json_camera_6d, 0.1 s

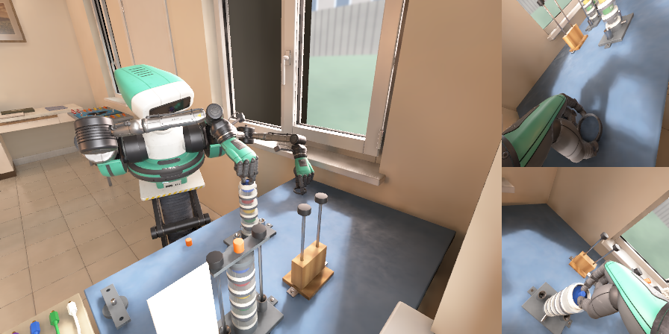R -12 41 785, 5 91 40, 78 22 -59, 1, tips 15 36 124, 16 59 126, 7 45 63, -10 43 56, -22 42 51. L 222 97 1146, 4 91 41, -11 -40 91, 34, tips 15 -14 124, 15 -82 125, 6 -44 65, -10 -40 58, -21 -40 53. Base. Camera 583, -5 -91 -41
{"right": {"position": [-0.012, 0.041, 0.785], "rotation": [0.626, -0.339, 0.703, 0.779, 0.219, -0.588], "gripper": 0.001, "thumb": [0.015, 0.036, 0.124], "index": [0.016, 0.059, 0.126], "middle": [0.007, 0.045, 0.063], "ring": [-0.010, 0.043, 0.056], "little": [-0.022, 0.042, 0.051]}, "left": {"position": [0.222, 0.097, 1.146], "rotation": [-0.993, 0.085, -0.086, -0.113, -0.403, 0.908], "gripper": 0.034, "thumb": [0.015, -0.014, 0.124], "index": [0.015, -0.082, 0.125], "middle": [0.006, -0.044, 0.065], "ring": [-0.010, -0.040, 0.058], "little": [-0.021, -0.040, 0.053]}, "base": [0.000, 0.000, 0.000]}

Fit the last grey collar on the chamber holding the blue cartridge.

{"right": {"position": [-0.012, 0.040, 0.784], "rotation": [0.625, -0.340, 0.703, 0.779, 0.219, -0.587], "gripper": 0.003, "thumb": [0.015, 0.034, 0.124], "index": [0.016, 0.061, 0.126], "middle": [0.007, 0.045, 0.063], "ring": [-0.011, 0.043, 0.055], "little": [-0.022, 0.042, 0.051]}, "left": {"position": [0.217, 0.062, 1.125], "rotation": [-0.993, 0.085, -0.085, -0.113, -0.404, 0.908], "gripper": 0.019, "thumb": [0.016, -0.024, 0.123], "index": [0.016, -0.071, 0.124], "middle": [0.006, -0.044, 0.063], "ring": [-0.010, -0.040, 0.057], "little": [-0.021, -0.041, 0.051]}, "base": [0.000, 0.000, 0.000]}
